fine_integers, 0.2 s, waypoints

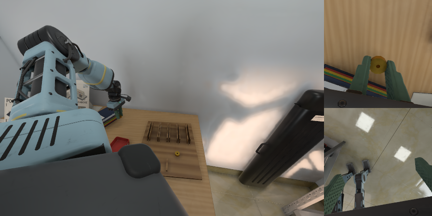R 471 -372 308, 0 0 -100, 0 -100 0, 110. L 252 717 99, -1 0 -100, -78 -62 1, 23. Base. Head 56 33. Camera 162 74 536, 47 70 -54, 83 -56 0
47101,-37239,30781,-31413,3,-3,11000,25218,71705,9921,28243,-13631,-208,2341,0,0,0,9767,5715

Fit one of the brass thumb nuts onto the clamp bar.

47094,-37236,30782,-31418,3,-1,11000,24678,74124,10121,29216,-11369,-201,0,-20,5,1,9761,5715
